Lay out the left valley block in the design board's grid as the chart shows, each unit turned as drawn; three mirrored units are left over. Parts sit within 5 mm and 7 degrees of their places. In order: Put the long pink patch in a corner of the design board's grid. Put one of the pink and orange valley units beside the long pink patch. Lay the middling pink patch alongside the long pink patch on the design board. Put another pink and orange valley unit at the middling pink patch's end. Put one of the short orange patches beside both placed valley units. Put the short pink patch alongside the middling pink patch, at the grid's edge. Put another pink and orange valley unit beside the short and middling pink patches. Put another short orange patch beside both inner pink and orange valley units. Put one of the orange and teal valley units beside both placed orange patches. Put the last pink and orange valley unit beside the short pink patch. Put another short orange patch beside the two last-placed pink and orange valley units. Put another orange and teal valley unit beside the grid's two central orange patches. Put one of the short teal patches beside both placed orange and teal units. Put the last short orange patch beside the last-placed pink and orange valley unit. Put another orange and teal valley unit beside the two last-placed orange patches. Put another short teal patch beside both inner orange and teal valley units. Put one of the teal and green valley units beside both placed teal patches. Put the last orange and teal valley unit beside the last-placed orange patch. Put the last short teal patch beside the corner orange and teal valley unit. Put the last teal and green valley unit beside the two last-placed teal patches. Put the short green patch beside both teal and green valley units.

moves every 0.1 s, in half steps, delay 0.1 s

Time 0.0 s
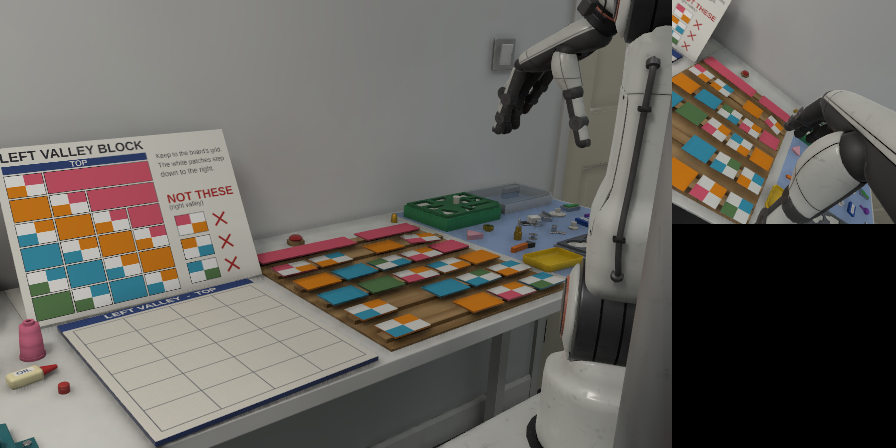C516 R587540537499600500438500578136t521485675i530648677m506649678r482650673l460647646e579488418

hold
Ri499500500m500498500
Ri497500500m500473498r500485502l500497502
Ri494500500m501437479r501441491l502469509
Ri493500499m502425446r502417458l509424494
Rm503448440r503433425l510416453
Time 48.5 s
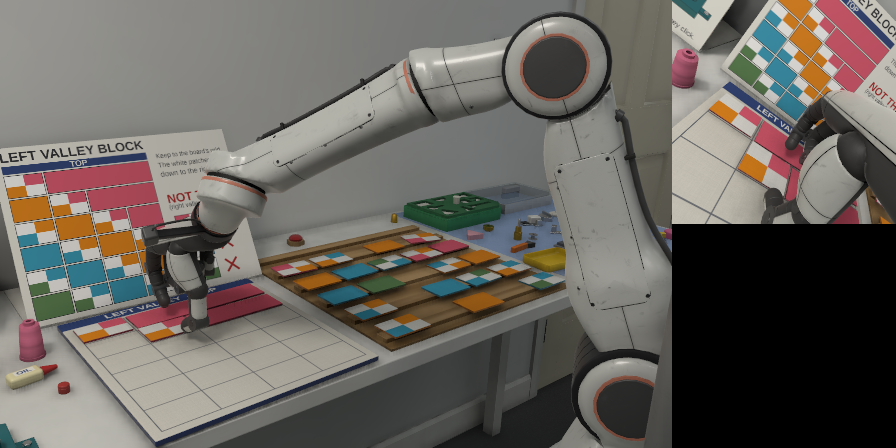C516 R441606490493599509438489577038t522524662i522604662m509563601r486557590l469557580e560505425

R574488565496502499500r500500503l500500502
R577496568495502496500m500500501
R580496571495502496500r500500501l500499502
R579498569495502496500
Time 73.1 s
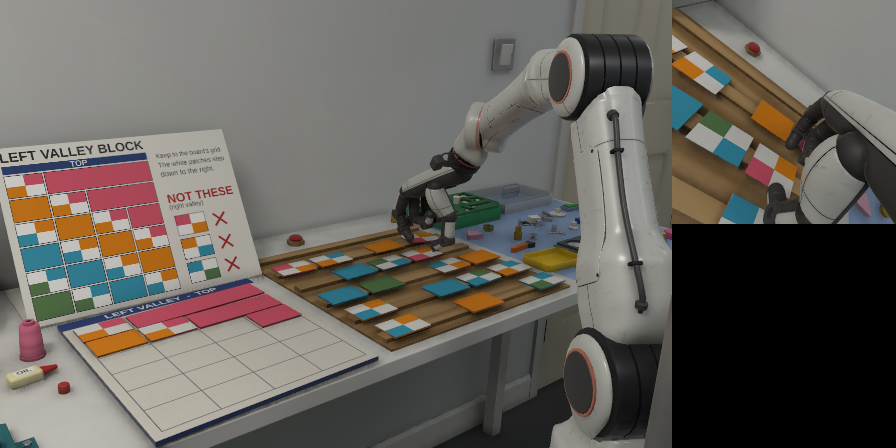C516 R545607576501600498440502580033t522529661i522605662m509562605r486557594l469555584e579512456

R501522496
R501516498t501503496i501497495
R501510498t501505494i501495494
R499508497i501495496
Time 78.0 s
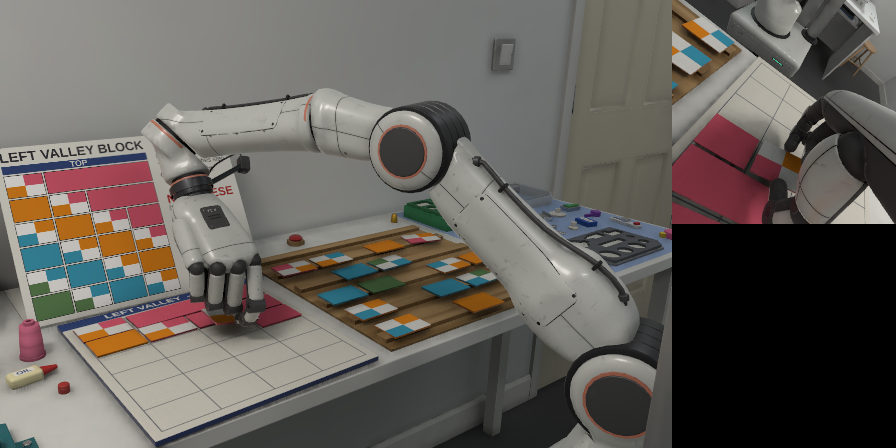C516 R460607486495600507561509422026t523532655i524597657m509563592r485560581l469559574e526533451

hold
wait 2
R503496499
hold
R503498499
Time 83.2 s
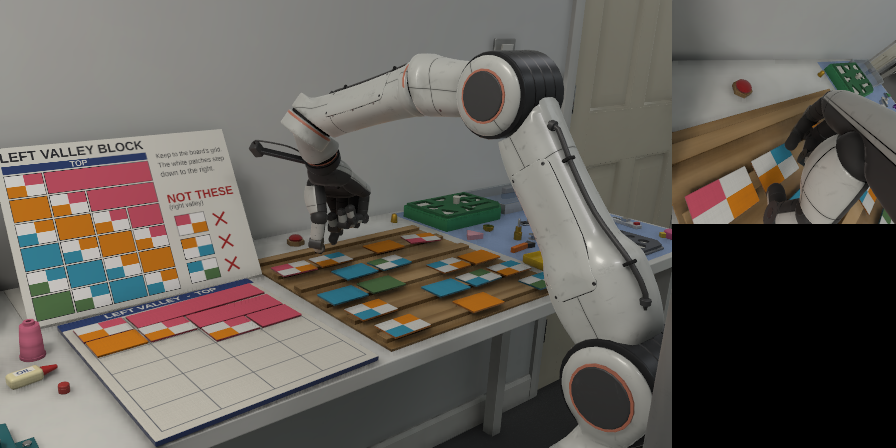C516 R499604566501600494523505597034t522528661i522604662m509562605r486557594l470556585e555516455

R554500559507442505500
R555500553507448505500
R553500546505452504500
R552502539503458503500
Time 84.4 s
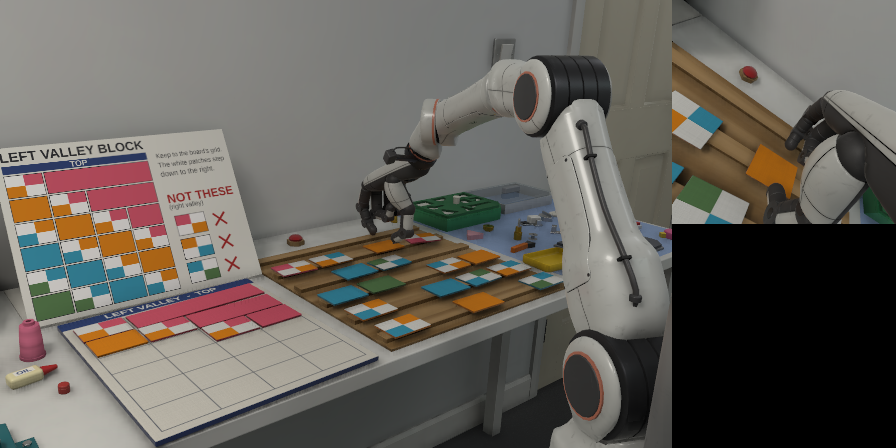C516 R526606587501600499440502580034t522528661i522604662m509562605r486557594l470556585e572519466

R501498498
hold
R501500498
R501512498
R501522496
R501522496
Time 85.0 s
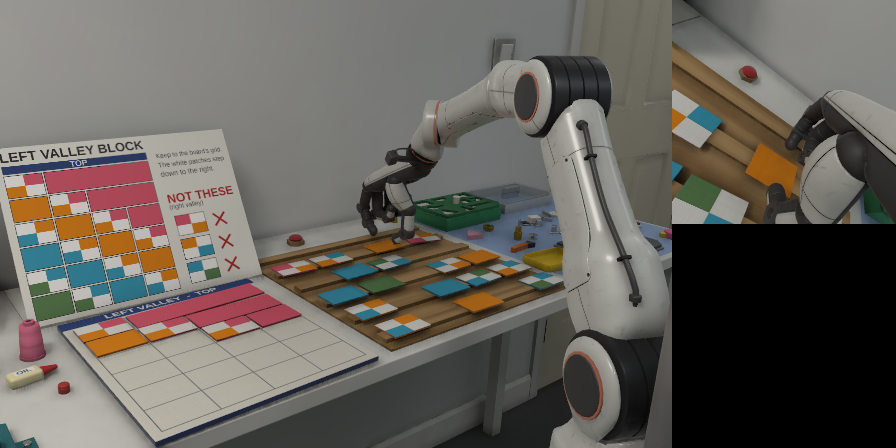C516 R526608587501600499440501580034t522528661i522604662m509562605r486557594l470556585e572519466

R501516498t501503495i501498495
R500510500t501505494i501496494
R501508498i501496496
R501506498t501503498i501496499
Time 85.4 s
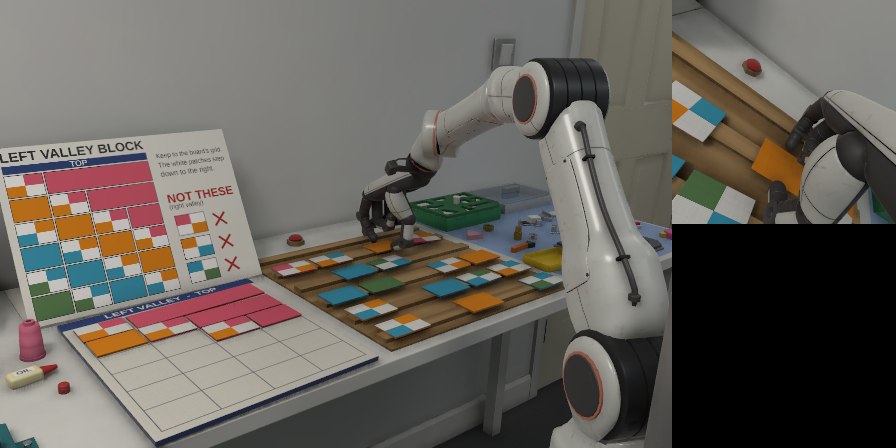C516 R526612587501600499440501580028t523532656i523601657m509562605r486557594l470556585e572520467

R501504498i501495500
R501502498t500498503i500499500
Rt499500502i500498499m500500499r500500499l501500499
Rt499503501i500497498m500499495r500500496l501500496
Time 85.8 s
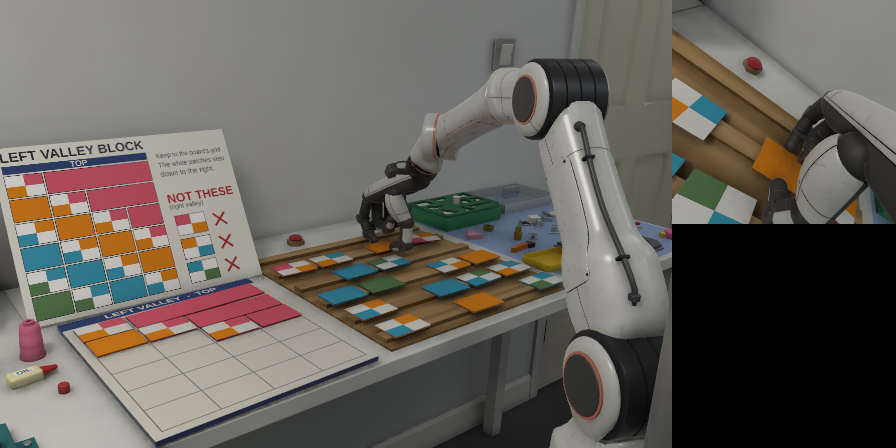C516 R526613587501600499440501580027t523532657i524598657m509562605r486557593l470556584e572520467

Rr500500496
R501500498t501504498m500500495r500500496l501501496
R501494498m500500495r500500496l501501496
R501486496i500497500r500501496
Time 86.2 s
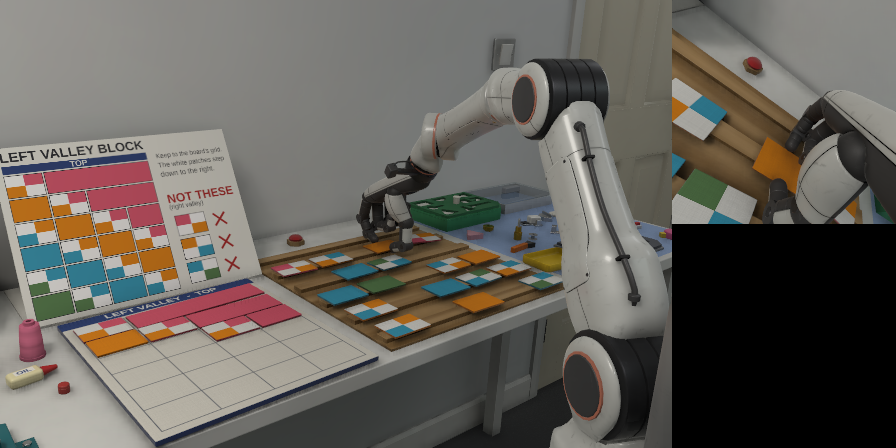C516 R526613587501600499440502580025t523533656i524598656m509562598r486557588l470557579e572520467

R497472492t500503499m500500496r500501496l500501497
R491464484t500504498i501495500m500500496r500501496l500501497
R475464465
R459470444i501494498m500501497r499502498l500501498
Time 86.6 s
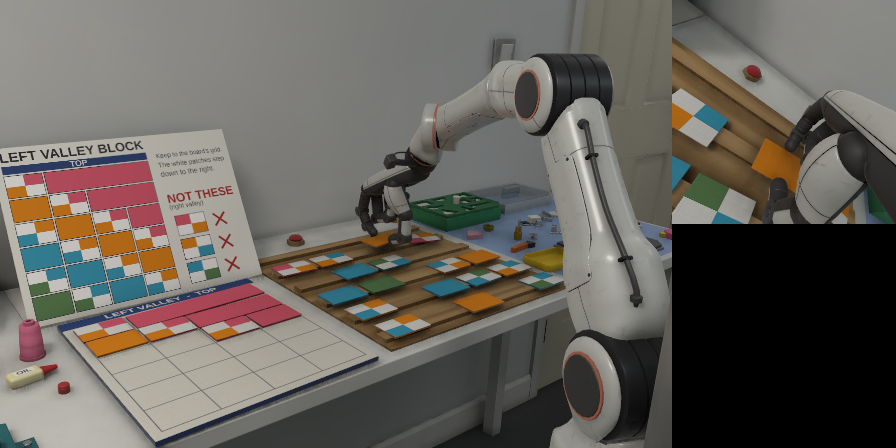C516 R523607583501600499441501580025t523533655i524598657m509562593r486558583l470558575e572517463

R445478425502500501500
R438488414
R435496411502498501500
R435498411501498503500
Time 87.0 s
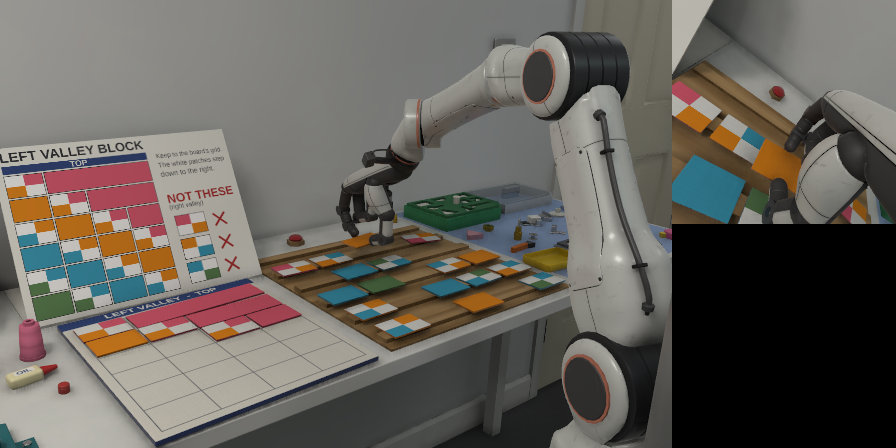C516 R511604566500600501440499580026t523533655i524597657m509563591r486559582l469559574e570510450

R437498412501498503500
R436498409501498503500
R435498411
R437498412501500503500
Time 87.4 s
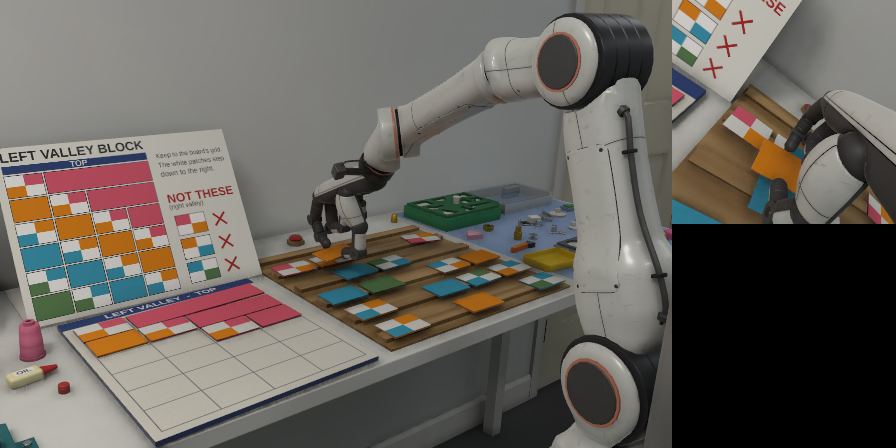C516 R497604547498600503440497580026t523533655i524597657m509563591r486559582l469559574e570506438

R436498409501500503500
R437498412501498503500
R437498412501498503500
R437498412503498503500
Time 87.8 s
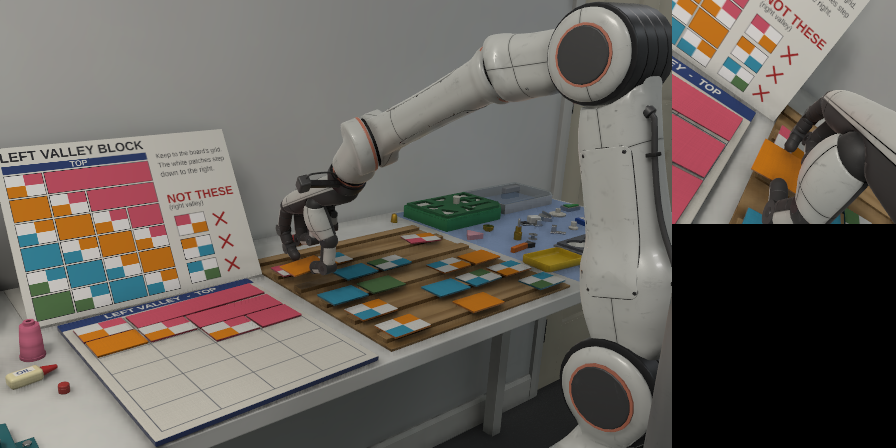C516 R483604528497600505440494580026t523533655i524597657m509563591r486559582l469559574e572503428

R435498411
R435500411500500504500
R436500409500500504500
R438502410501498503500
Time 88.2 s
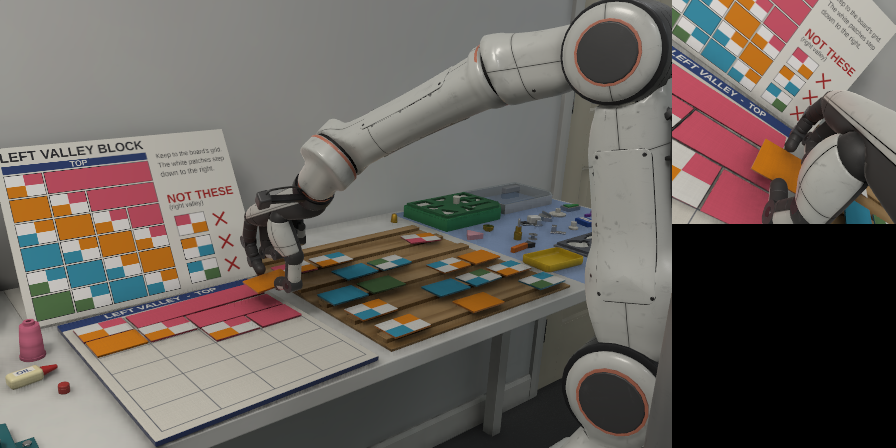C516 R470604508495600508440490579026t523533655i524597657m509563591r486559582l469559574e573503423

R437506412501498503500
R437510412
R435512411499498502500
R438514414499498502500
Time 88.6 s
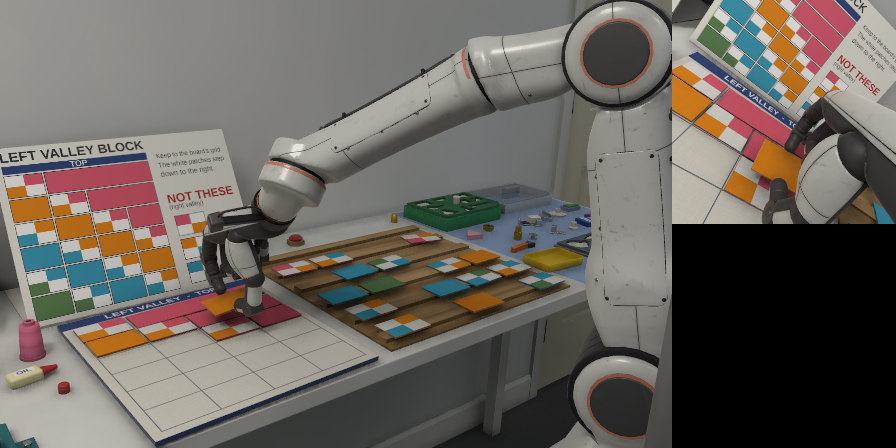C516 R456606489494599510439489579026t523533655i524597657m509563591r486559582l469559574e569503421

R446514424501498503500
R454512435
R471508457
R485506477
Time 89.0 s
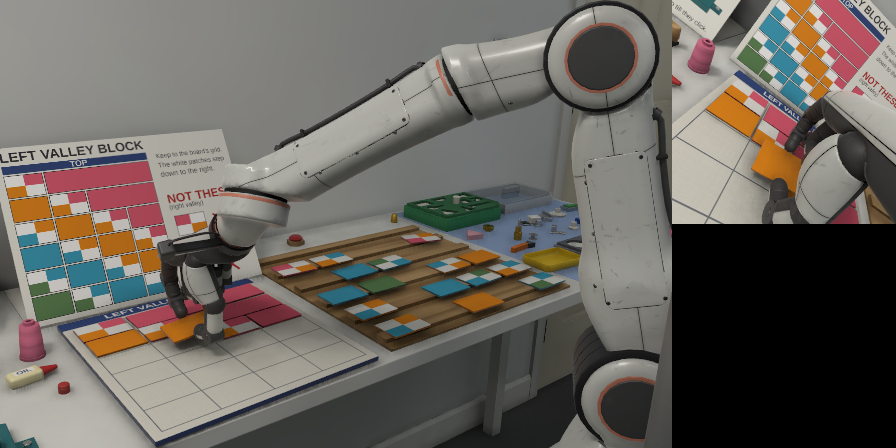C516 R446608475493599511439487578026t523533655i524597657m509563591r486559582l469559574e564504421

R497502492
hold
hold
R502498501499500502500
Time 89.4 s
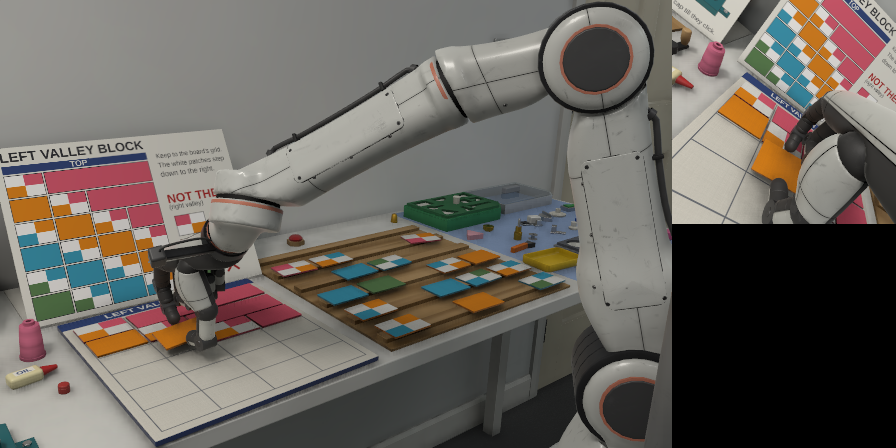C516 R445609474493599510439487578026t523533655i524597657m509563591r486559582l469559574e563504421

hold
hold
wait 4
R501498503
hold
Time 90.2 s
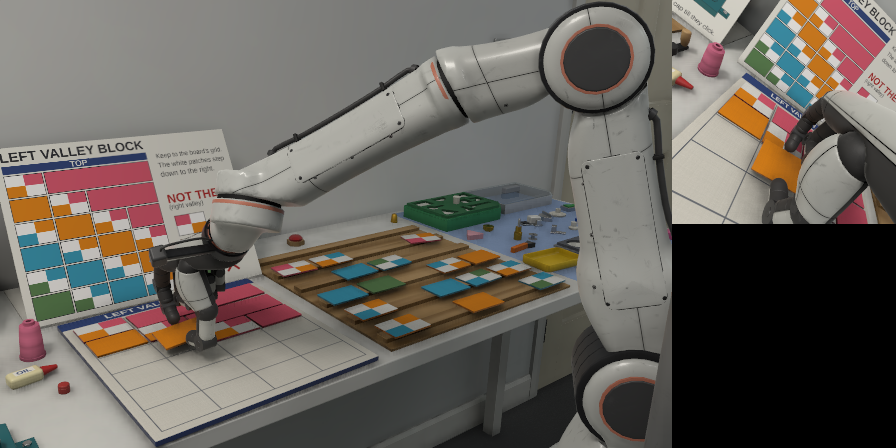C516 R445609474492599510439487578026t523533655i524597657m509563591r486559582l469559574e563504421

hold
hold
R502502501
R501504503
R501508503500498500500
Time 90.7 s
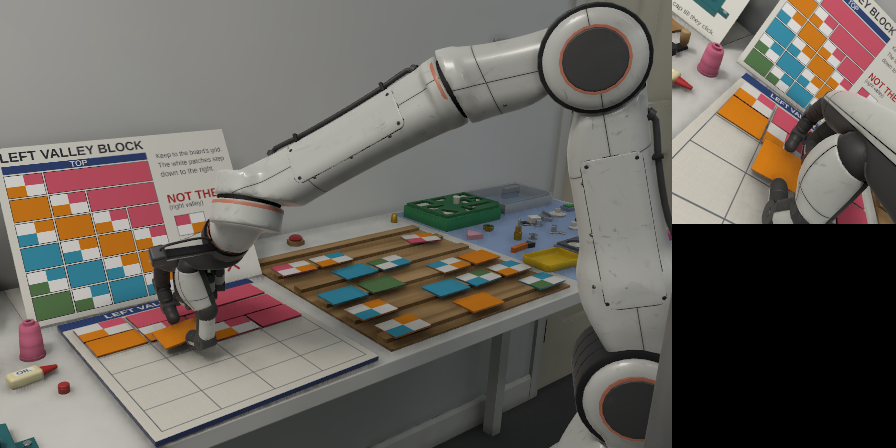C516 R445610475492599510439487578026t523533655i524597657m509563591r486559582l469559574e563504421

R502508501
R504508500
R502506501
R502506501
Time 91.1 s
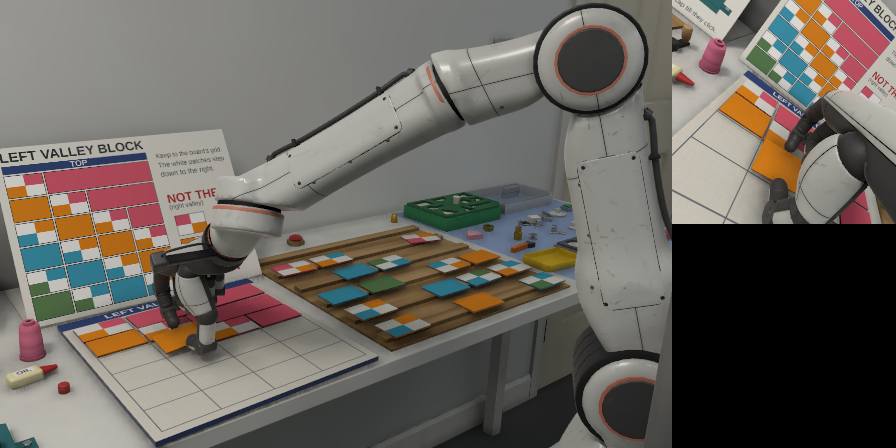C516 R445611475492599510438487578026t523533655i524597657m509563591r486559582l469559574e562504421

R502506501t500504499i500496499r500501499
Rt500501500i500499500r500500499
Rt500499500i500501500r500499500
Rt500498500i500501500
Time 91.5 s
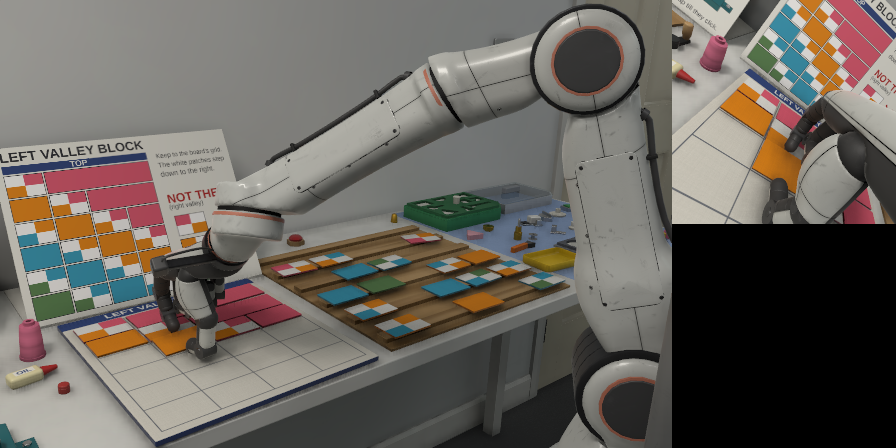C516 R444612475492599510438487578026t523533655i524597657m509563591r486560581l469559574e561505421

Rt500497500i500502500
Rt500496502i500503500r500501500
R503500499t499496503
Rt499496503
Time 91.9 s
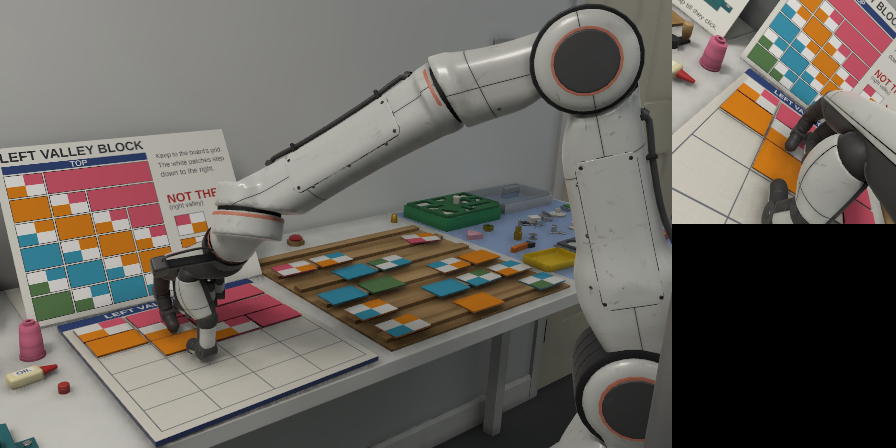C516 R444612475492599510438487578029t523532655i524600657m509563591r486559582l469559574e561505421

R504502500t499495503
hold
Rt499494502
Rt499493502
Rt499492502
R504502500
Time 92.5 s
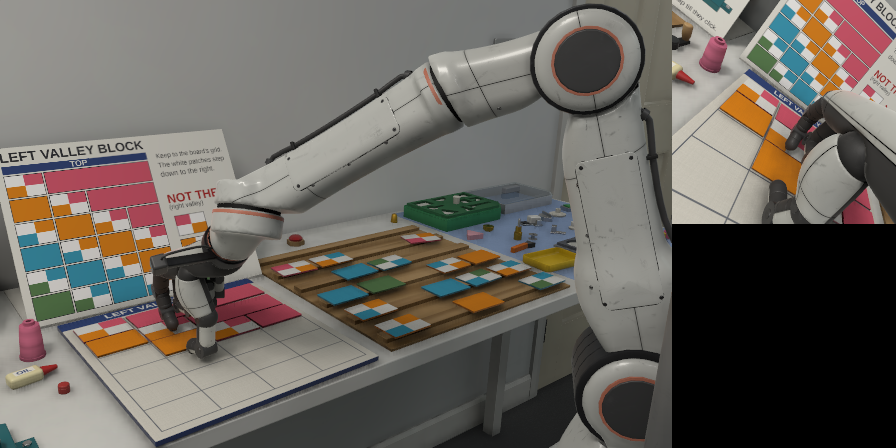C516 R444612475492599510438488578030t523530656i524601657m509563591r486559582l469559574e562505421

R504498500t499493502
R504490500t500490506i498504505m500500502r500499502l500499502
R509478504500504500500t500491507m500499508r500497504l501497504
R518468509500510500500t498496504m500499510r500496505l501497505
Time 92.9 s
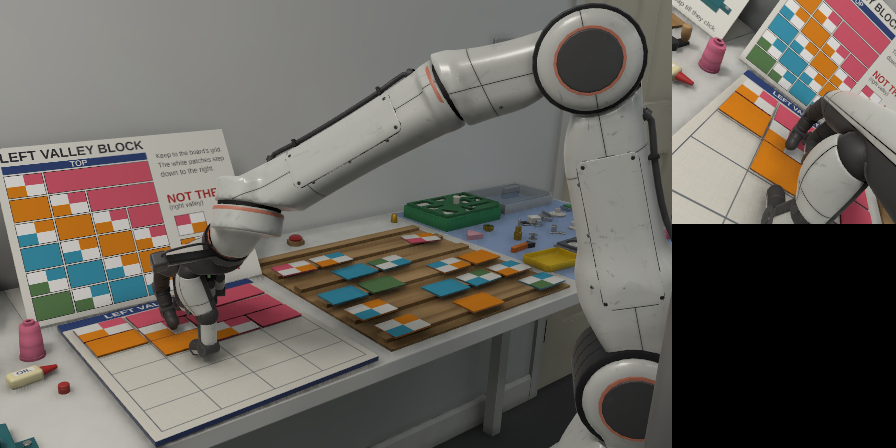C516 R445610475493599510439488578040t523522662i522605662m509562595r486558584l469557576e563504421

R539466521500524500500t495503501i500500501m500500508r500497505l501497504
R560468534500538500500t499507498m500500505r500500503l500500502
R577480544500550500500t502506498m500500504r500500503l501500503
R590490551498560499500r500500503
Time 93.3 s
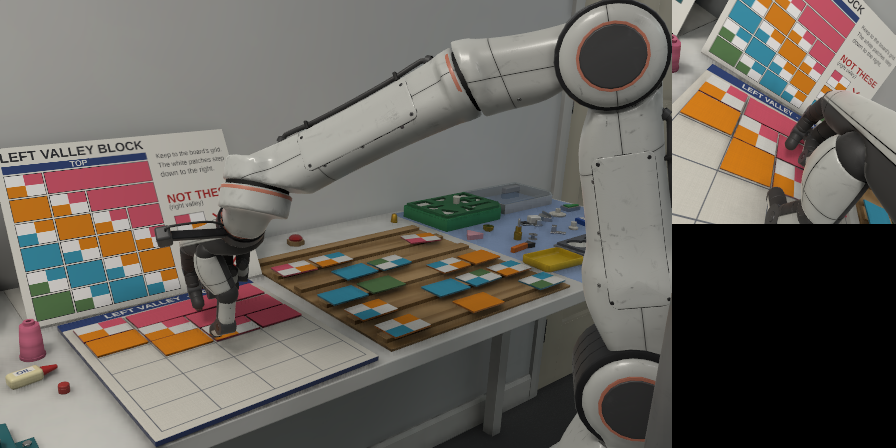C516 R457604482495599511462488592035t521527662i522605663m509562604r486556589l470555581e568503420

R593498553499562497500r500500503l500500503
R596498556499562497500r500501502l500500502
R596498556497562497500r500501502
R594498555497562497500r500501502l500501501
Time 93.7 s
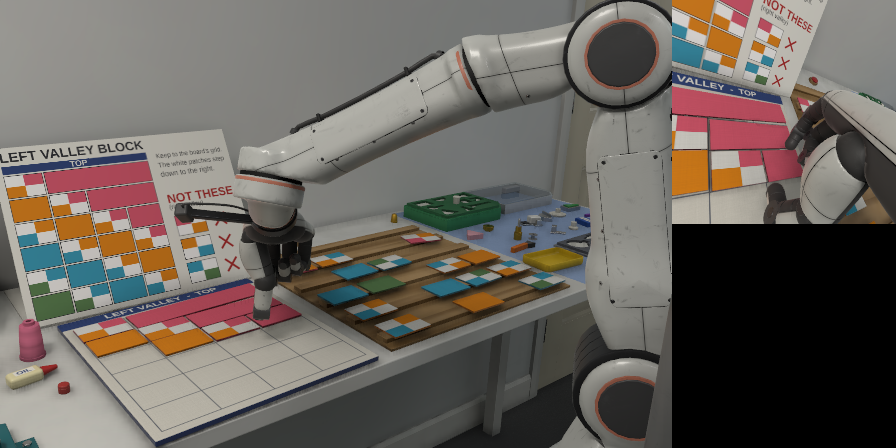C516 R477604494499600509507491599034t522528661i522605663m509562605r486556593l470555584e569503420

R594500555497562497500
R598500557499562497500
R598500557499562497500
R596500556497562497500
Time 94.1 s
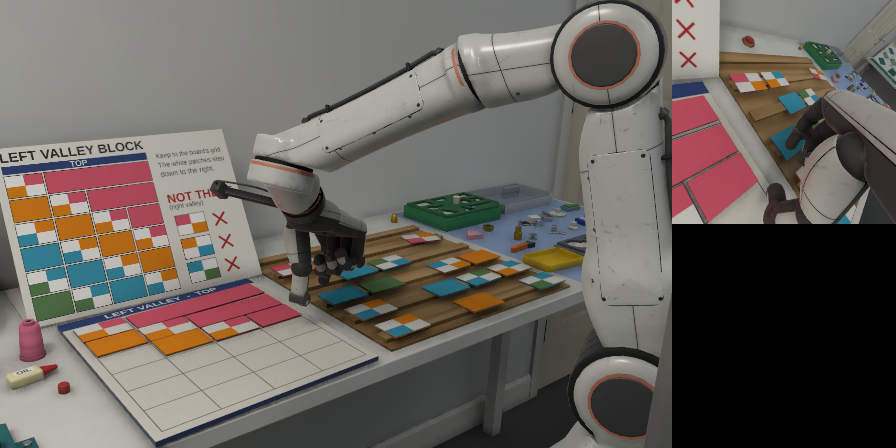C516 R498604506502600507550493586034t522528661i522605663m509562605r486557594l470556584e568503424

R596500556496562499500
R598500557498562499500
R600500557498562499500
R598500557498562499500
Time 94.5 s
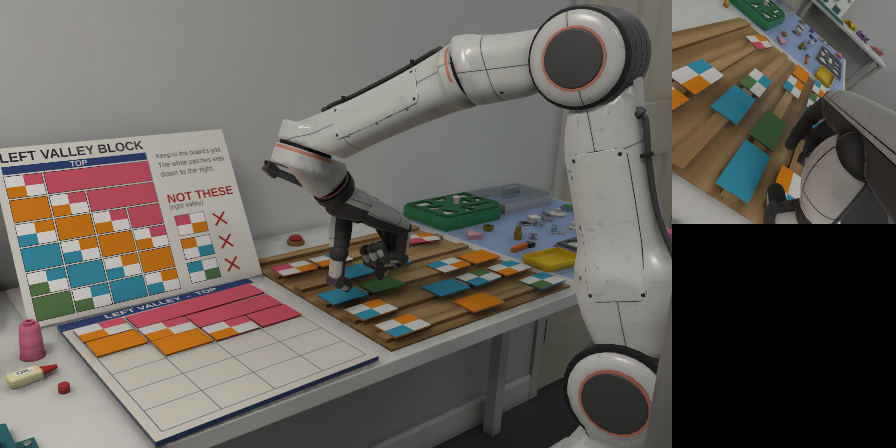C516 R518604518503600502583496555034t522528661i522605663m509562605r486557594l470556584e565505431

R597500554500562500500
R599500555500562500500
R599500555500562500500
R599502555500562500500
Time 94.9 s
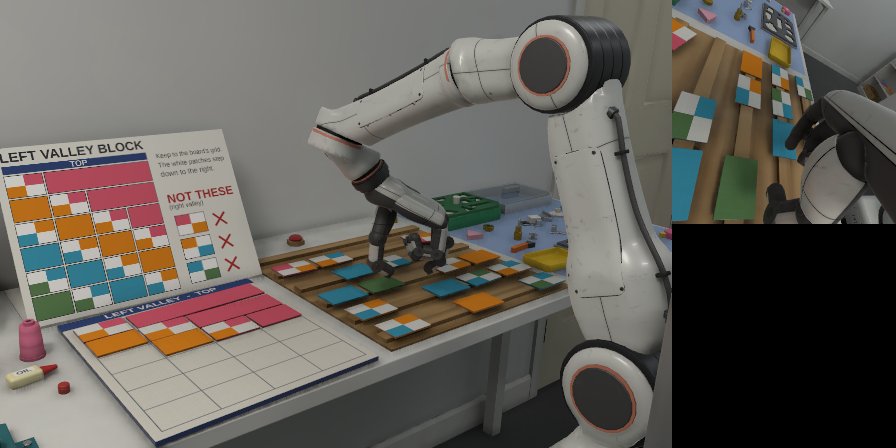C516 R538603530501600501599499512034t522528661i522605663m509562605r486557594l470556584e564508442

R599502555500562500500
R599502555500560500500
R599504555500560500500
R599506555502562501500
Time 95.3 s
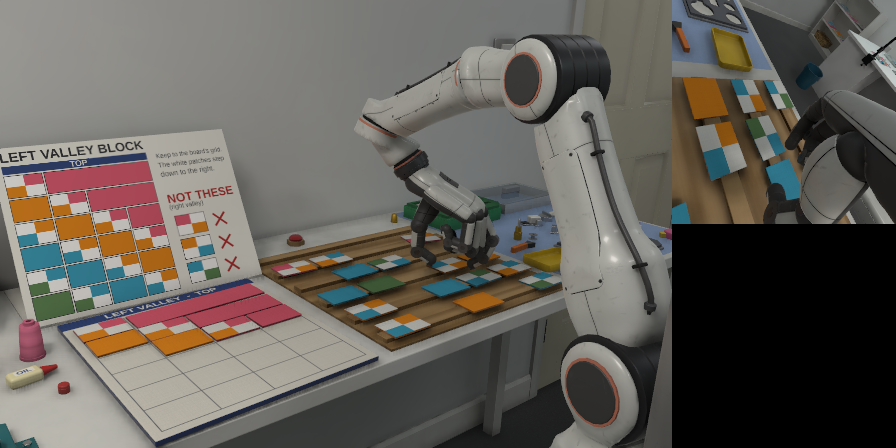C516 R559604542500600500594500467034t522528661i522605663m509562605r486557594l470556584e566514457

R598508552502562501500
R595508549502558501500
R585508545502552501500
R573508539502544501500
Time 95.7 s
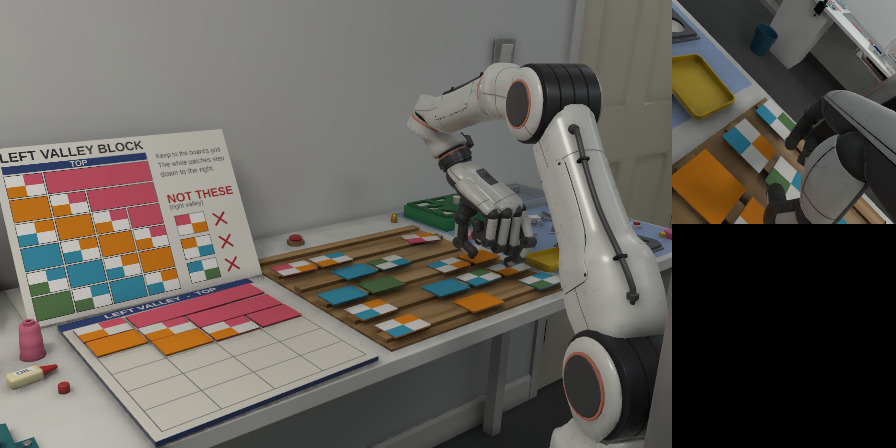C516 R579606553499600501571501429034t522528661i522605663m509562605r486557594l470556584e572524473

R548506525502528501500
R525502512503514499500
R507498503501506498500
hold
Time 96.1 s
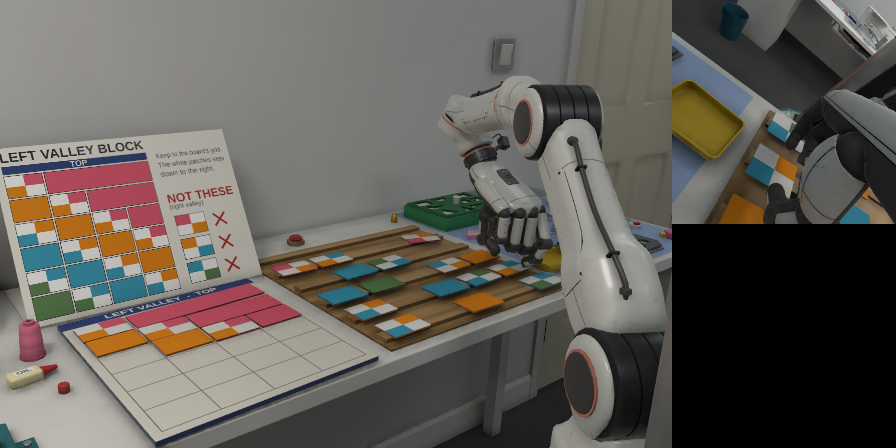C516 R586607557499600501559502420034t522528661i522605663m509562605r486557594l470556584e575529479

hold
hold
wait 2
R499498497
R498498495
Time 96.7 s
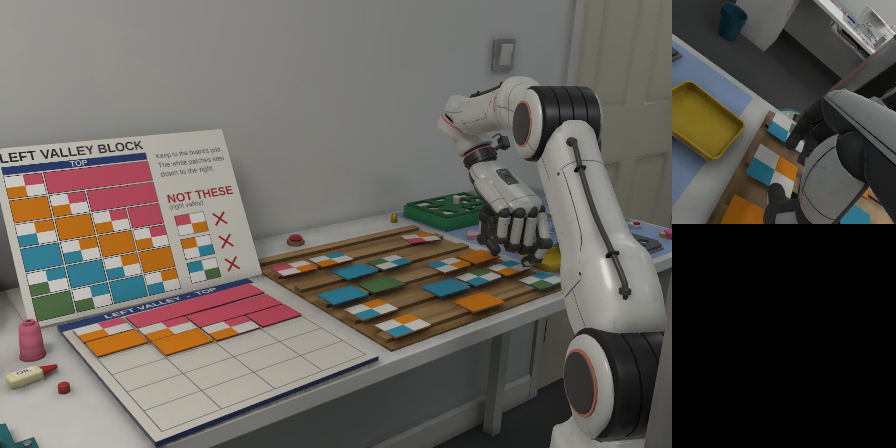C516 R585607557499600501559501420034t522528661i522605663m509562605r486557594l470556584e575529479

hold
hold
hold
R501510498
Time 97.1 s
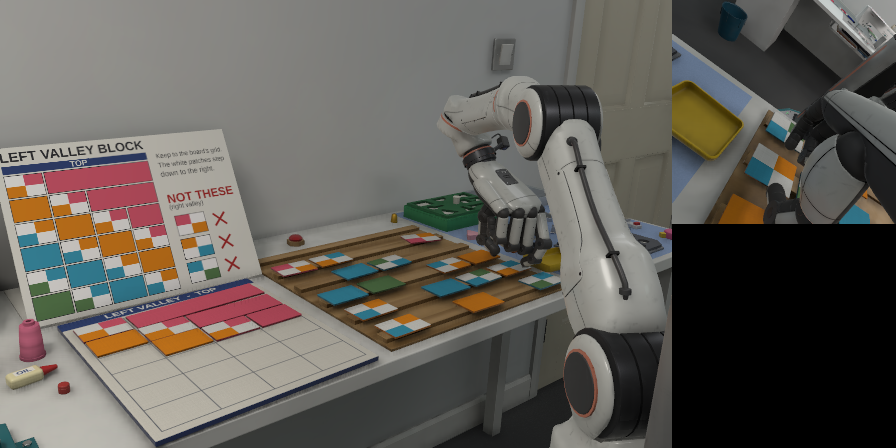C516 R585607557499600501560501420034t522528661i522605663m509562605r486557594l470556584e575529478

R501522498
R501522498
R501516498t501503495i501497495
R501510498t501505494i501495494
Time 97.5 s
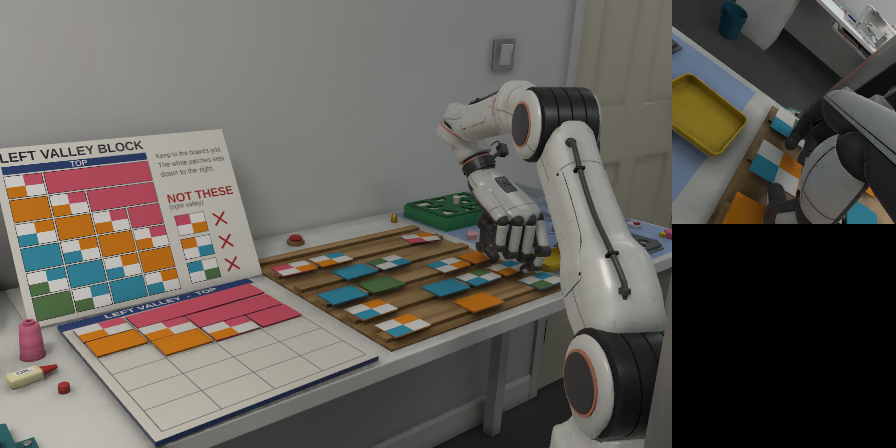C516 R585611557499600501560501420032t523529660i522603661m509562605r486557594l470556584e575530479

R501508498t501504495
R501506498t501503498i501496499
R501506498t500502499i500495499
Rt499497503i500499500
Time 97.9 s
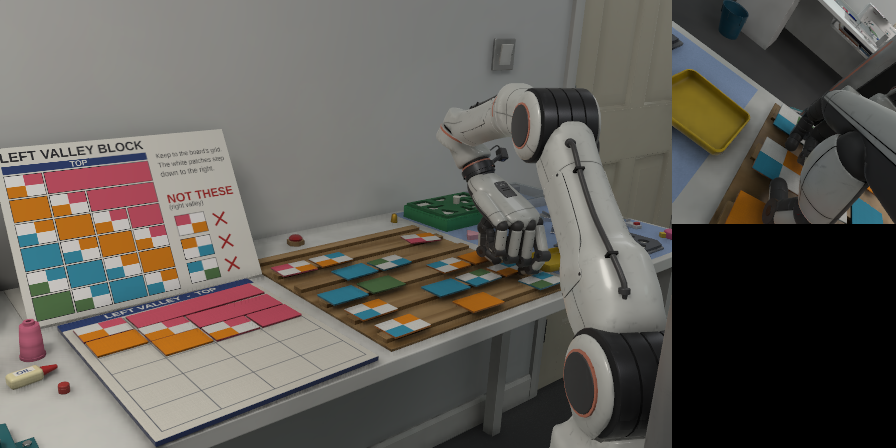C516 R585613557499600501560501420026t524533655i523598657m509562605r486557594l470556584e575530479

Rt499500502i500498499m500500499r500501499l501500499
Rt500502502i501497499m500499495r500500496l501500496
Rt500504500
Rt501504498i501497499m500500495r499500496l501500496
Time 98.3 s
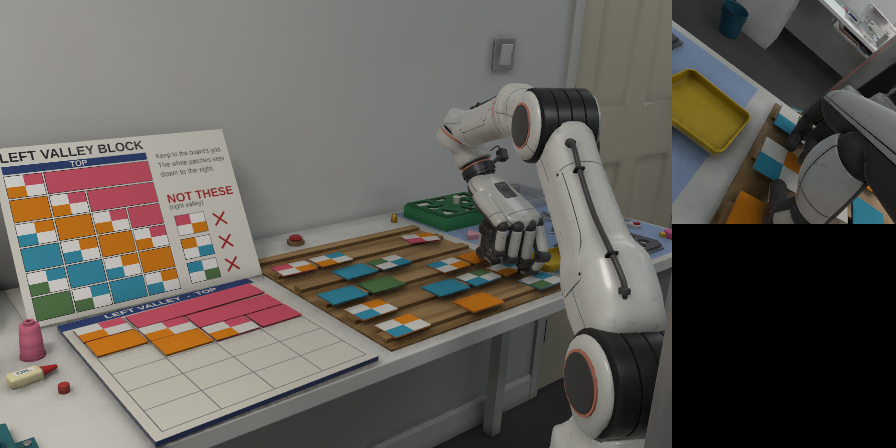C516 R585613557499600501559502420026t523532657i524598656m509561601r486557591l470556581e575530479

R501494498m500500495r499500496l501501496
R499484497r500500496
R494472493500496500500i500497499m500500496r500501496l500501497
R485466488500490500500t500504498i500495500m500501496r500501496l500501497
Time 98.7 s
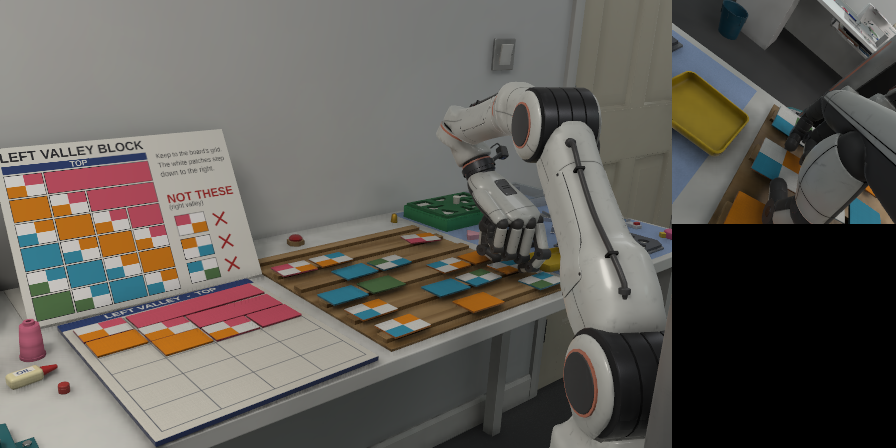C516 R585610557499600501560501420025t524533656i524598656m509561596r486557586l470557577e575529479

R464466476500480500500
R441468465501466498500i501495499m500502498r500502498l500501498
R422478453501456498500
R411486447499450497500
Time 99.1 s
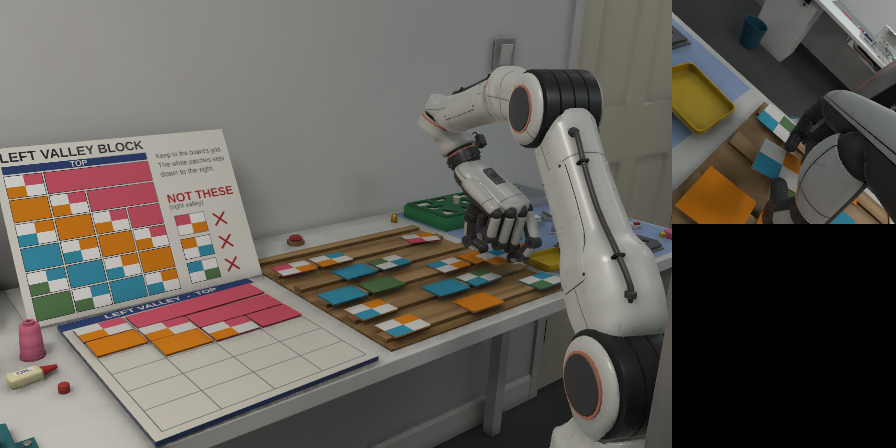C516 R573604550499600501577502437026t523533655i524597657m509563592r486559582l469558574e570520468

R408494444499448497500m500500499r499502499
R408496444498448499500
R408498444498448499500
R409496446499448497500
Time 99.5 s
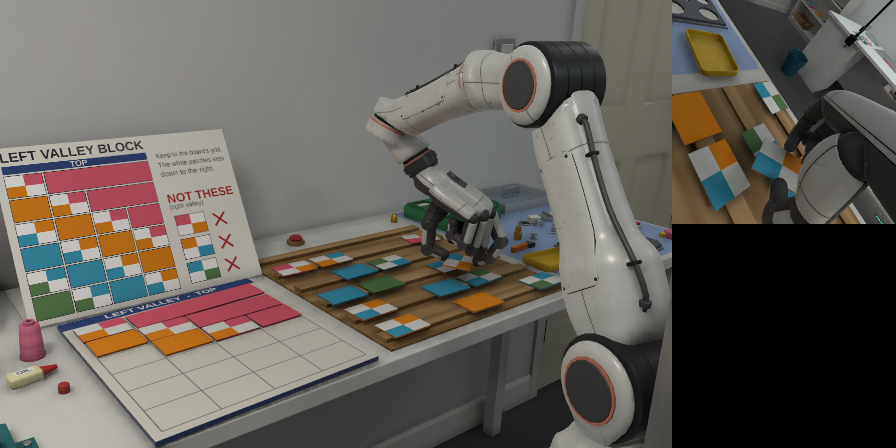C516 R554604538501600500596500471026t523533655i524597657m509563591r486560582l469559574e564513453

R406496443499448497500
R408498444498448499500
R408498444498448499500
R410498444500448500500
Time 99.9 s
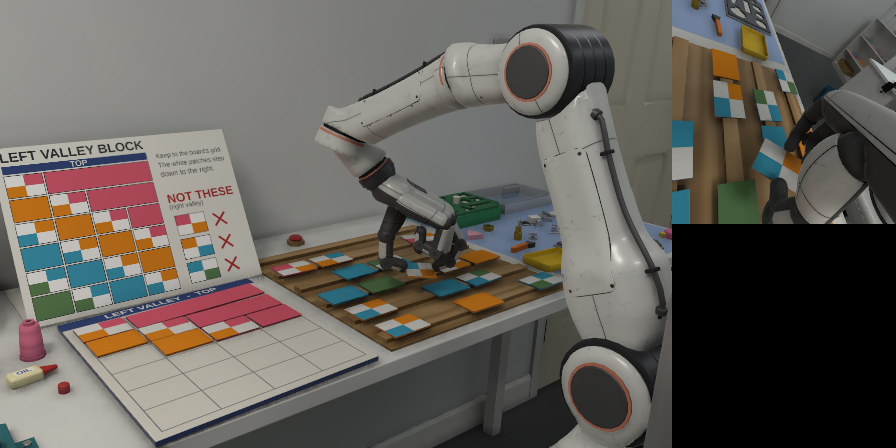C516 R534604526503600500599497511026t523533655i524597657m509563591r486560582l469559574e562508441

R410498444500448500500
R408498444500446500500
R408498444501446498500
R410498444501448498500
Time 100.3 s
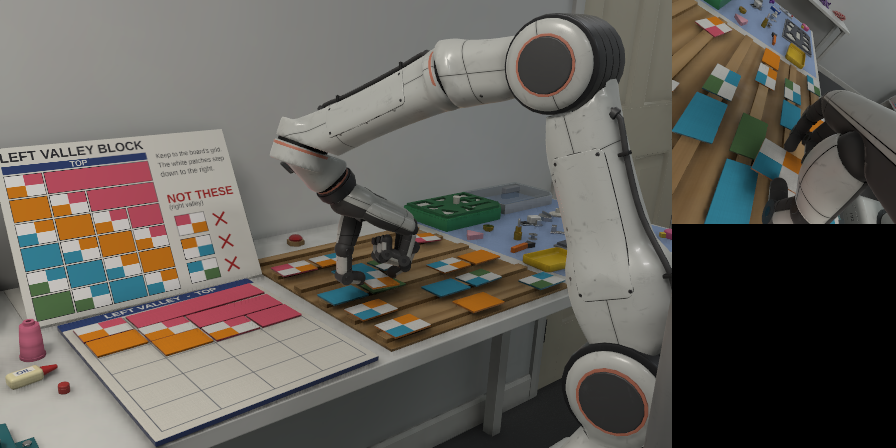C516 R514604513505600503587494549026t523533655i524597657m509563591r486560582l469559574e561506432

R408498444502448501500
R409498446501448503500
R410498444502446501500
R411496447502446501500
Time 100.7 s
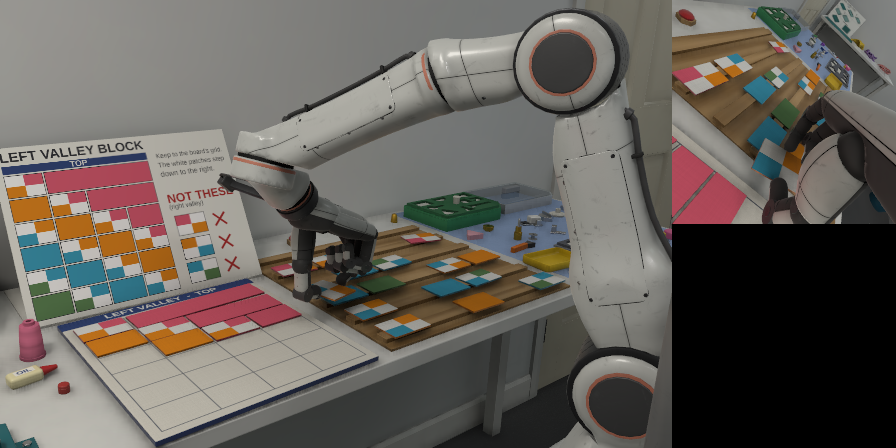C516 R494604501506600507561491579026t523533655i524597657m509563591r486560582l469559574e561505426

R412498445499448502500
R410498444499448502500
R411498447501448503500
R411498447501446503500t501504499i500495498
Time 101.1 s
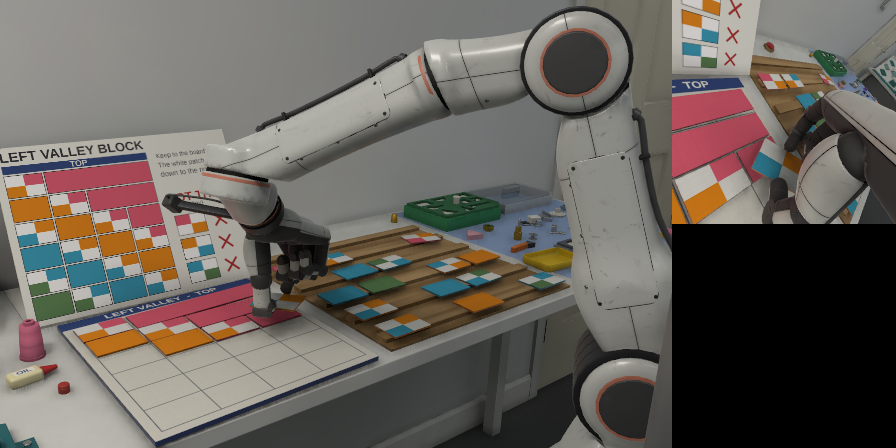C516 R474604489504599509525490596026t523533655i524597657m509563591r486560582l469559574e560505422

R411500447500446504500
R411500447500446504500
R411502447500446504500
R411506447500446504500
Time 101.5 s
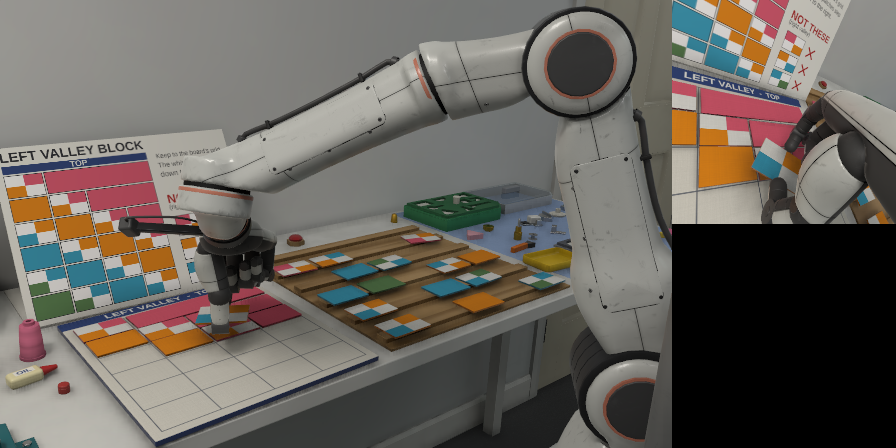C516 R455604477500599511485489598026t524533655i524597657m509563591r486560582l469559574e558505420

R410510449500448504500
R412510449500448504500
R423512456499454504500
R436510465498460506500
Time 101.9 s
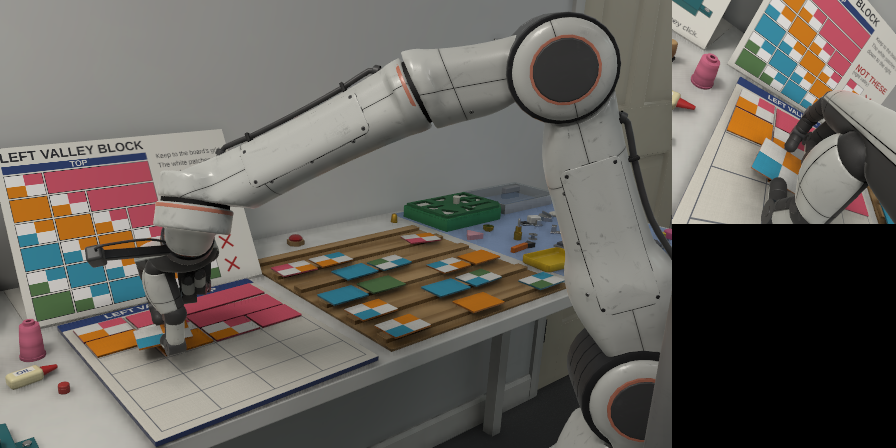C516 R436607466496599511450488586026t524533655i524597657m509563591r486560582l469559574e553507419

R457506479498474506500
R478504490498486506500
hold
R501498503
